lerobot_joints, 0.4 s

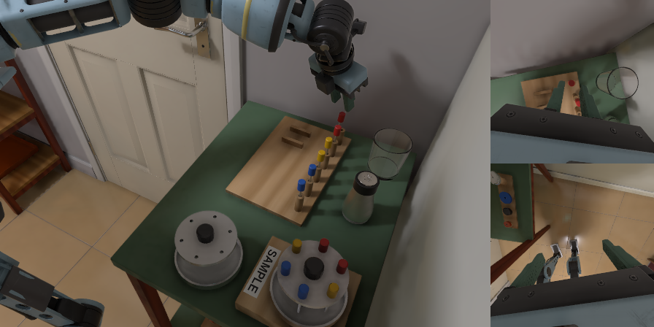R joints 20 -1 -15 114 0 -115 15, 359 -166 765, 0 0 -100, 0 -100 0, 110. L joints 117 32 -118 44 -88 66 -123, 703 442 989, 28 27 -92, 67 -74 -1, 29. Torso joints 462. Base. Camera 564 -220 1474, -8 68 -73, 99 10 -1
{"right_j1.pos": 20.4, "right_j2.pos": -0.6, "right_j3.pos": -15.1, "right_j4.pos": 114.2, "right_j5.pos": -0.4, "right_j6.pos": -115.3, "right_j7.pos": 14.9, "right_grip.pos": 100, "left_j1.pos": 117.3, "left_j2.pos": 31.7, "left_j3.pos": -117.5, "left_j4.pos": 44.1, "left_j5.pos": -88.0, "left_j6.pos": 65.8, "left_j7.pos": -123.2, "left_grip.pos": 26, "t1.pos": 462.5, "forward.pos": 0.0, "left.pos": 0.0, "turn_left.pos": 0.0}

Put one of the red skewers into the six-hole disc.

{"right_j1.pos": 20.4, "right_j2.pos": -0.6, "right_j3.pos": -15.0, "right_j4.pos": 114.1, "right_j5.pos": -0.4, "right_j6.pos": -115.2, "right_j7.pos": 14.9, "right_grip.pos": 100, "left_j1.pos": 116.0, "left_j2.pos": 30.7, "left_j3.pos": -117.7, "left_j4.pos": 41.6, "left_j5.pos": -88.6, "left_j6.pos": 64.2, "left_j7.pos": -122.4, "left_grip.pos": 26, "t1.pos": 462.6, "forward.pos": 0.1, "left.pos": -0.1, "turn_left.pos": 0.0}
